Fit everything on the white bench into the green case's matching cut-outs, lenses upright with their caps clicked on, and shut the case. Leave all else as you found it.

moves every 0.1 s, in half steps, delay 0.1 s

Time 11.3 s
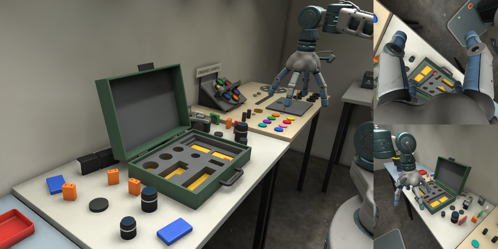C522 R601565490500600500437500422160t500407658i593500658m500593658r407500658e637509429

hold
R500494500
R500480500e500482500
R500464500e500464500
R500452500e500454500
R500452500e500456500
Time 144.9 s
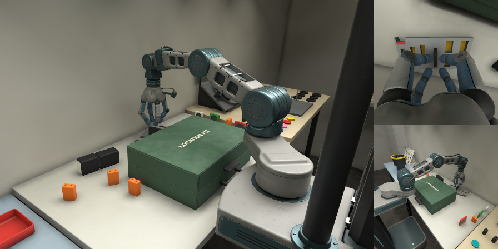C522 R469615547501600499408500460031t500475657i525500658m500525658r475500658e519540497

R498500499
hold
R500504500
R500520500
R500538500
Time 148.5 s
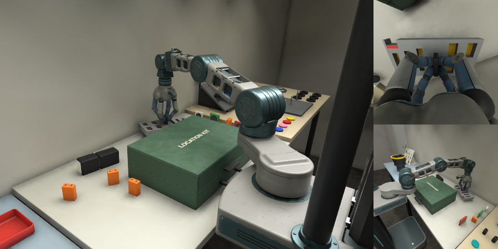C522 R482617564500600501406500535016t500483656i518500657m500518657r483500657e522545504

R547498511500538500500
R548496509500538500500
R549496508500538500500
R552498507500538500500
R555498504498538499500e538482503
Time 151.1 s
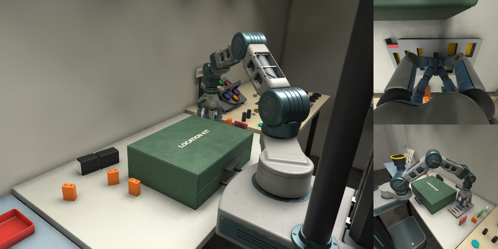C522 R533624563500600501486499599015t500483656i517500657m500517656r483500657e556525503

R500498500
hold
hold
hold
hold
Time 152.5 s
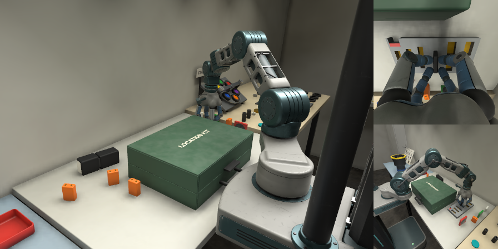C522 R532621563500600502486498599029t500476656i524500657m500524657r476500657e556524502

R431484534498502499500t500488500i513500500m500514500r486500500
R412496539t500497501r497500501
R399502529501502498500
R394504509501502498500r501500500
R394502479m500500501
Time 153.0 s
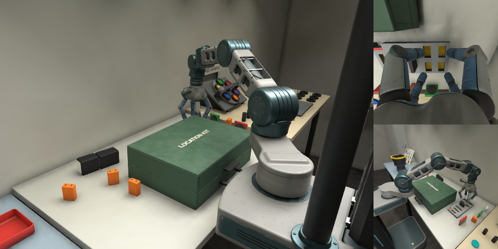C522 R514617571500600500487500599073t500454657i546500657m500546657r453500658e542533507

R399500455
R406496439e455486468
R413496428500502500500e461480464
R421498421e464474461
R422496417e466472457
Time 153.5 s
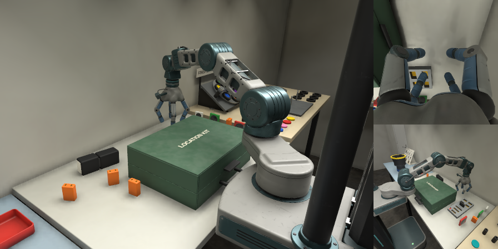C522 R487617558501600501488500599073t500454658i546500657m500547658r454500657e527534501

R426496412e468476458
R429496411
R429496411
R430496409
R430496408
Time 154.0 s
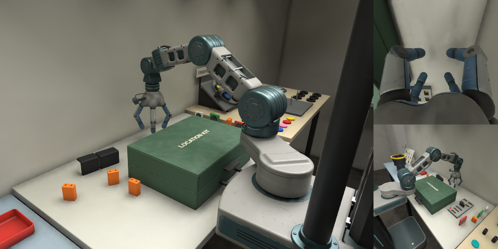C522 R467616535501600501489499599073t500454658i546500657m500547658r454500657e518528489

R432494410500502500500
R432494410
R430494409499502502500e463502460
R430496409497504501500
R431494412498506499500
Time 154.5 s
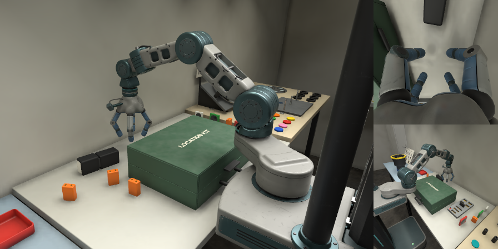C522 R447615508500600501491499600073t500454658i546500657m500547658r454500657e505525475

R426494412500506500500
R427492415500510500500
R433492426499516502500
R440498442499518502500
R461512464500514500500
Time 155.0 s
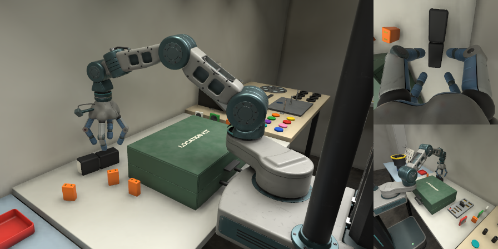C522 R428613486500600500501500600073t500454658i546500657m500547658r454500657e492528464

R481524483
R495520496499502502500
hold
hold
hold
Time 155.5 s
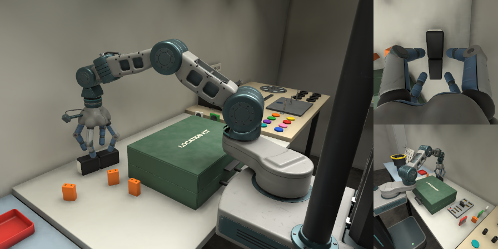C522 R424617483500600500506500600073t500454658i546500657m500547658r454500657e490530463

R500520500
R501538498500498500500
R499542497
R499532497e498520504
R500518500
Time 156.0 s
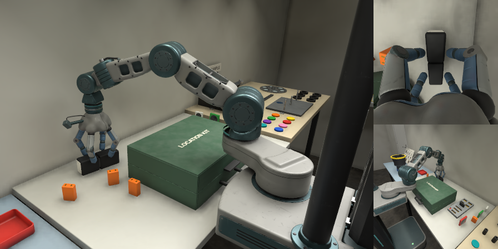C522 R424623482500600500505500600073t500454658i546500657m500547658r454500657e489532463

hold
hold
hold
Rt500506500i496500501m500494500r505500501
Rr505500501
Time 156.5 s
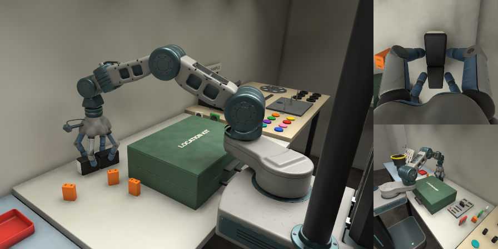C522 R424625482500600500505500600073t500454658i546500657m500546658r454500657e489534463

Rt500506500i496500500m500494500r505500500
Rt500500499i494500500m500494500r506500500
Rt500499500i494500500m500499500r506500500
Rt500502499i498500499m500497499r502500499
Rt500510498i491500497m500489496r511500496
Rt500516496i481500494m500479493r520500493
R500498500t500518494i475500491m500473490r526500490
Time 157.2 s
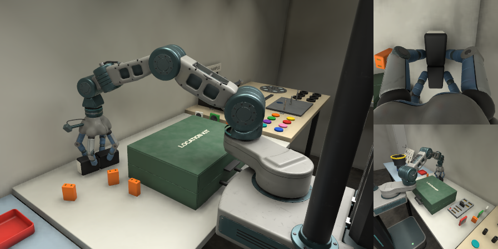C522 R424625482500600500505500600062t500459657i541500658m500541658r459500658e489534463

R500486500
R502470496
R506460485500498500500
R511454468500496500500
R518452447500494500500
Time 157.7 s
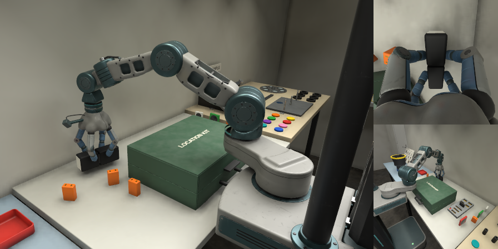C522 R425619480500600500504500600059t500462657i539500657m500539657r461500657e490531463

R523450430499496497500
R525444420
R526438418499500497500
R528436418499500497500
R528438418497500497500
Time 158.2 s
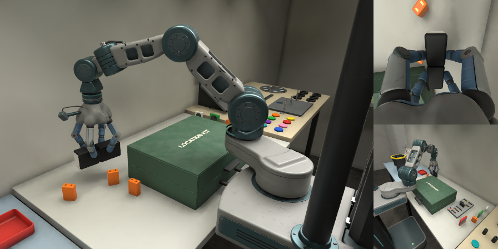C522 R431605461501600500502500600058t500462657i539500657m500539657r461500657e498519454

R537450413
R546468411499498497500
R557490416
R564510421500496500500
R569530429500496500500e546486483
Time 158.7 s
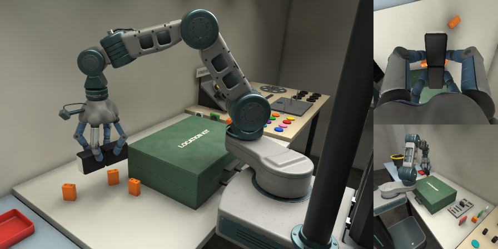C522 R445598436502600499500501600058t500462657i539500657m500539657r461500657e511507444

R570542436500496500500
R569552440499494502500
R567556444501494503500
R562554450502494501500
R552550459500496500500
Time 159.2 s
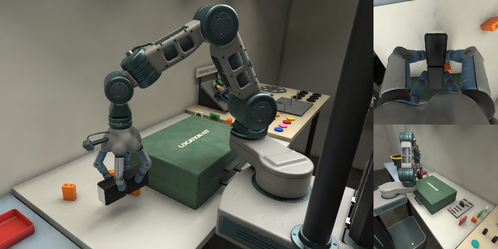C522 R462610422500600501496499600058t500462657i539500657m500539657r461500657e519506440

R538548471
R526542480500498500500
R513534490
R504526495
R500512500
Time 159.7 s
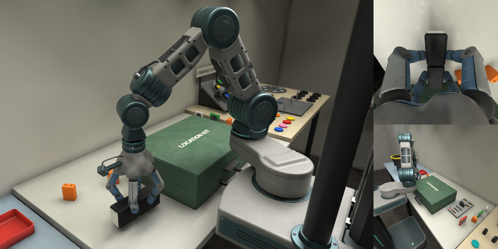C522 R469622416500600501494499600058t500462657i539500657m500539657r461500657e518507435

hold
R500498500
R500498500
hold
R500500500
R500504500499498502500
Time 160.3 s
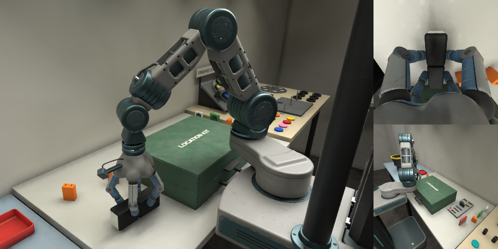C522 R469624416500600501494499600058t500462657i539500657m500539657r461500657e517508435

R500506500
R502506501500500500500
R502506501
R500506500
R500498500
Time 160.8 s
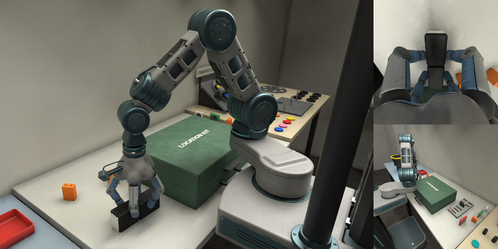C522 R469625416500600500494500600058t500462657i539500657m500539657r461500657e516508434

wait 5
Rt500512496i480500493m500479493r520500493
Rt500505499i492500498m500492498r508500498
R500496500t500499500i501500500m500501500r499500500
R500494500t500497500i503500500m500503500r497500500
R500486500t500497500i503500500m500503500r497500500
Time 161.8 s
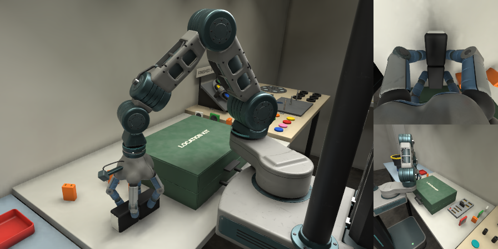C522 R469625416500600500494500600061t500460657i540500657m500540658r460500657e516508435

R500476500
R500466500i501500500m500501500
R500466500
R500478500t500499500m500501500r499500500
Ri501500500
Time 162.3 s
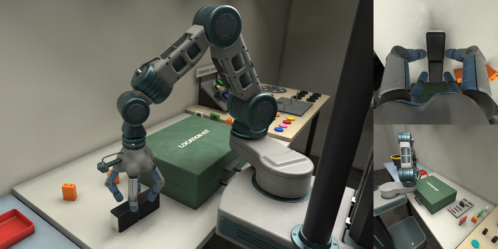C522 R469619416499600500494500600067t500458657i543500657m500543658r457500657e520506436

Rt500498500
R500500500r499500500
R502496501t500494500i506500500m500506500r494500500
R507482505t500483500i518500500m500518500r482500500
R514464513500498500500t500472501i529500500m500529500r471500500
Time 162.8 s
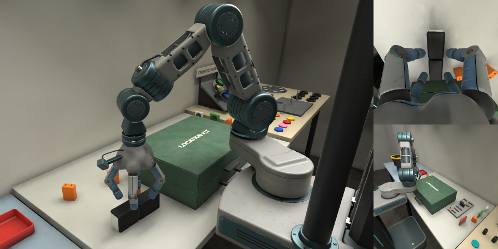C522 R469617416500600500494500600074t500453657i547500658m500546658r454500657e520505436

R527444522499496502500t500467501i536500500m500536500r463500500
R540432530499496502500t500476500i528500499m500528499r471500499
R550430541501494503500t500484499i517500499
R560436549501494503500t500493499r493500499
R571450558503496503500
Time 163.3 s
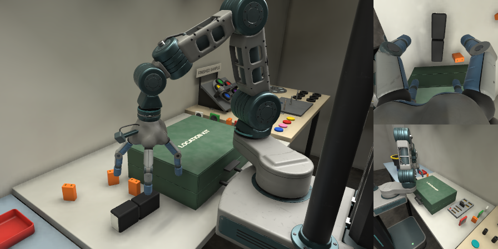C522 R479601424497600500489499599150t500415658i585500658m500585658r415500657e536499443

R577466565505498504500
R580480568505498504500m500501500
R581488571505498504500
R581494571507500505500
R581498571507500505500e601502503
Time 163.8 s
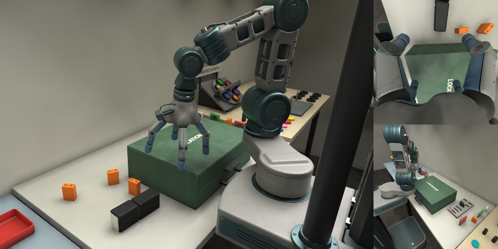C522 R500594442491600504487495599154t500414657i586500657m500587657r413500657e565496453

R581502571507500505500e599500486
R581502571506500507500e594500472
R579504570506500507500e589500464
R578504572506500507500e579500451
R581504571508500508500e568500442
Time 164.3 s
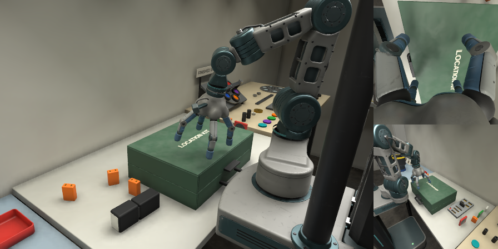C522 R523595463484598509487489599154t500414657i586500657m500587657r413500657e596497446

R578504572509502508500e555500436
R577504574509502508500e539500434
R577502574509500510500e525498437
R577502576512498514500e515498448
R572504576513500514500e507498464
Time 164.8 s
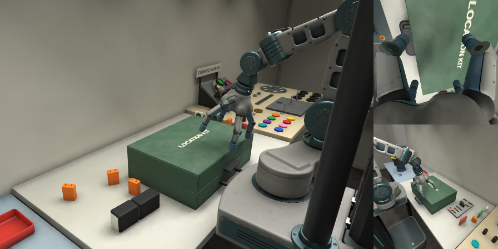C522 R541595481476596516488480597154t500414657i586500657m500587657r413500657e605497433

R560518564512500512500e497500486
R547532548511500511500e491502507
R525538528e489506517
R509534510e488506519
R500522500
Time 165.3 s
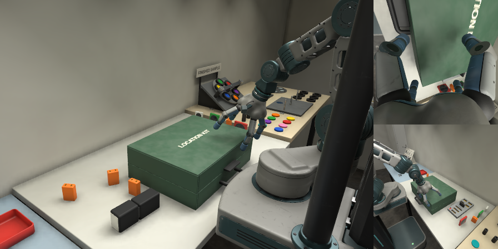C522 R553602494467591524490472595154t500414657i586500657m500587657r413500657e604497431

hold
hold
hold
R492500509
R485498520500502500500
R486490518
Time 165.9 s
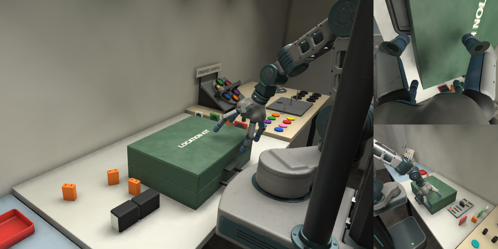C522 R553604495467591524490471595154t500414657i586500657m500587657r413500657e603497433

R490480509
R488462508
R485448511500500500500t500503501
R478434517t500505501r504500501
R474424520500500500500t500505502r504500502
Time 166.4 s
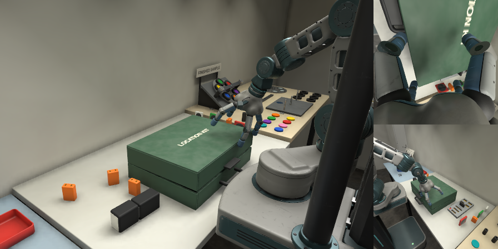C522 R550597497468592524490472596158t500410656i586500657m500587657r411500656e603497432

R468414525501500498500t500506502r505500502
R461412531499500497500t500507502
R455412535t500507502r506500502
R450416537500500500500t500508502
R445422542r507500502
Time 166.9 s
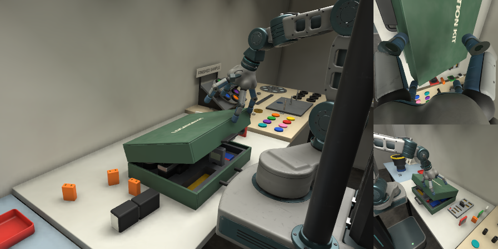C522 R543576503471593522489474596157t500411656i586500657m500587657r411500657e603497433

R442428545500500500500t500508502
R438432550t500508503r508500502
R435438551500500500500t500508503
R436448549
R439460546502500501500r507500502
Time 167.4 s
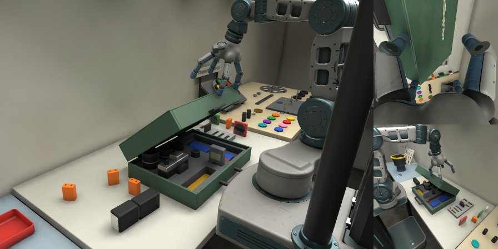C522 R529556513472594520489476597155t500413657i586500657m500587657r412500657e593497446

R450470537r507500502
R461480531504500502500t500507502
R476492520
Rr507500502
hold
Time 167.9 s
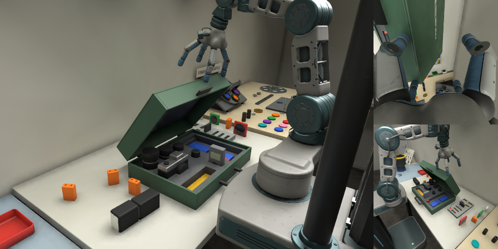C522 R518548521474595519489477597154t500413658i586500657m500587657r413500657e583499457

hold
R503496499r507500502
R515492491
R536512476t500505501
R554536460t500500499r499500500
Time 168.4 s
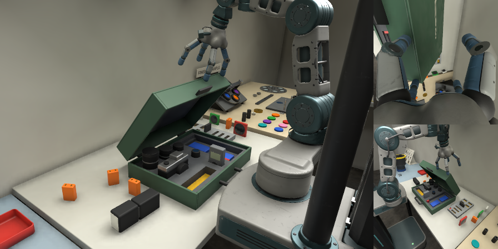C522 R520547520473594520489477597149t500418659i586500657m500587657r418500659e585498456

R555546456t500495498r495500499
R543548464t500494498
R511546485r496500499
R480538502
R463510517t500499500
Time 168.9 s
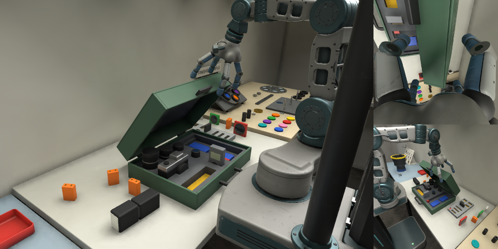C522 R530559512472594521489475596153t500415657i586500657m500587657r415500658e595497444

R459480524500500500500
R456460531501500503500
R446454540e458514547
R436456549504500502500e448520556
R433460550e440518559
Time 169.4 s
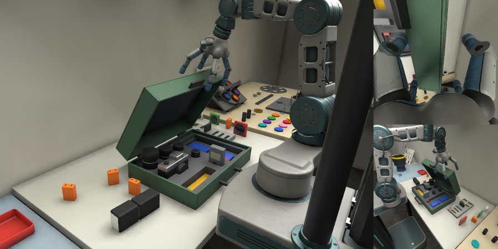C522 R519554519472594521489475596155t500413657i586500657m500587657r413500658e586498453

R430464553503500503500
R426470556
R426476556503500503500r501500500
R426484558t500502501
R426490558503502503500
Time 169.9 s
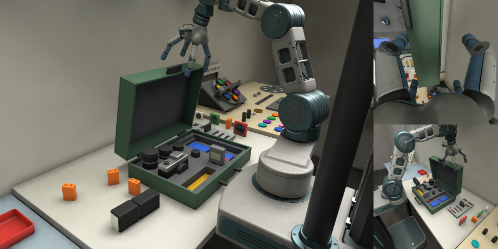C522 R500545533470593523490473596155t500413657i586500657m500587657r413500658e569504470

R426496556
R435500551503500503500
R444502546
R459502535
R470502524
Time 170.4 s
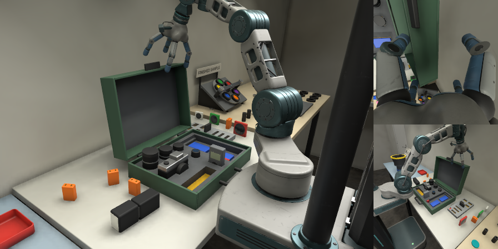C522 R482545546468592524490472595154t500414658i586500657m500587657r414500658e548508484

R486500513t500500499
R497498507502500501500
Rt500499500
Rt500499500
hold
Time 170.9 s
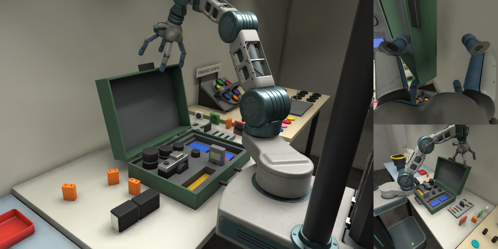C522 R478545550468591525490471595154t500414657i586500657m500587657r414500658e542509486

hold
R513492490
R528486479
R538482473
R536482472e542484477
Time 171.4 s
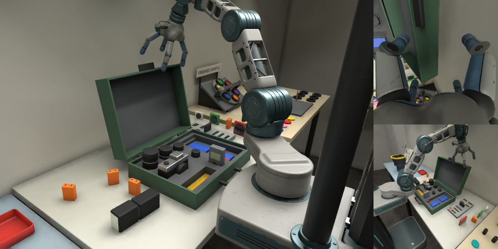C522 R480544548468591525490471595154t500413657i586500657m500587657r414500658e545507484

R521490481
hold
hold
hold
R518500493498500499500t500506500i494500500m500494500r506500500
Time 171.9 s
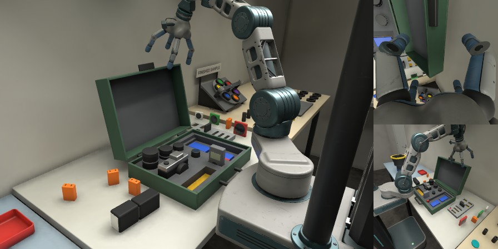C522 R485541544468591525490471595154t500413657i586500657m500587657r414500658e551505480

R537502483t500512500i488500500m500488500r512500500
R561510480497500497500t500512500i488500500m500488500
R577520478494500493500t500512500i488500500m500488500r511500500
R583534483493500491500t500512500i488500500m500488500r511500500
R585548488493500491500t500512500i488500500m500488500r511500500
